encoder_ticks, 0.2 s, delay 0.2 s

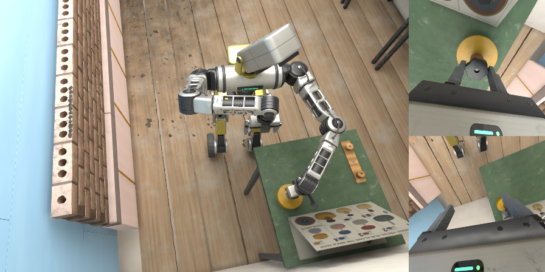R joints 131 12 -91 89 -50 98 -101, 340 9 358, 0 0 -100, 0 100 0, 110. L joints 86 25 -83 63 -95 94 -131, 565 173 113, 0 0 -100, 20 -98 0, 49. Torso joints 417. Base. Camera 783 -216 1401, -39 -1 -92, 6 100 -3
3536,2189,1015,3062,1478,3163,903,110,3030,2337,1105,2767,964,3114,561,49,417,0,0,2048

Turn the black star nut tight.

3535,2189,1014,3059,1478,3164,902,110,3029,2334,1092,2763,967,3105,174,39,417,0,0,2048
